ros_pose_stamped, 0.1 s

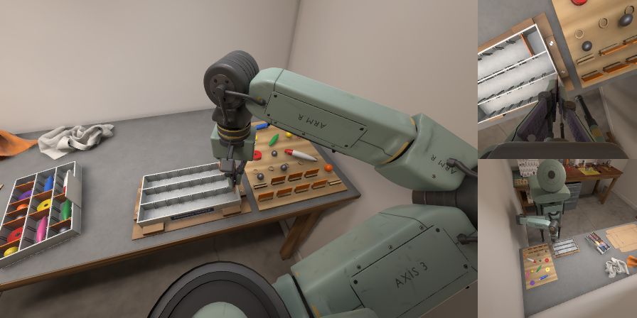R 509 -80 900, 0 0 -100, -39 -92 0, 2. Base. Head -14 46. Camera 234 -20 1261, 67 -17 -72, -24 -97 0
pose: {position: {x: 0.5091, y: -0.0795, z: 0.8997}, orientation: {x: 0.980, y: -0.198, z: 0.001, w: 0.002}}
gripper: {position: 0.0016}
base: {forward: 0.0000, left: 0.0000, turn_left: 0.000}
head: {pan: -0.245, tilt: 0.803}

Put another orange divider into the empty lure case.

pose: {position: {x: 0.5054, y: -0.0611, z: 0.8997}, orientation: {x: 0.998, y: -0.060, z: 0.015, w: 0.002}}
gripper: {position: 0.0000}
base: {forward: -0.0001, left: 0.0001, turn_left: 0.000}
head: {pan: -0.244, tilt: 0.803}
